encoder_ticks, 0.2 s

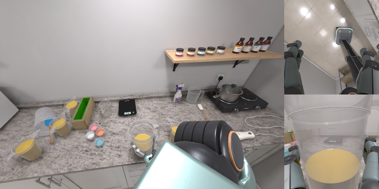R joints -40 4 93 41 52 61, 327 -374 127, 87 -47 13, -47 -88 0, 126, tips 0 -75 145, 12 72 147, -12 72 146. L joints 19 147 125 -32 80 -71, 315 326 574, 0 0 -100, 0 -100 0, 126, tips 0 75 145, 12 -74 147, -12 -74 147. Torso joints 938. Camera 105 -69 802, 48 -62 -62, -79 -61 0
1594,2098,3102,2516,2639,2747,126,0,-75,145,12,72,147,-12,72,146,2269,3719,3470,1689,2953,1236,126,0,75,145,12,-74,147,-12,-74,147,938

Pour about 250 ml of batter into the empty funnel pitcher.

1584,2109,3145,2542,2621,2720,115,0,-49,152,12,49,152,-12,49,151,2270,3714,3472,1685,2955,1239,126,0,75,145,12,-74,147,-12,-74,147,939
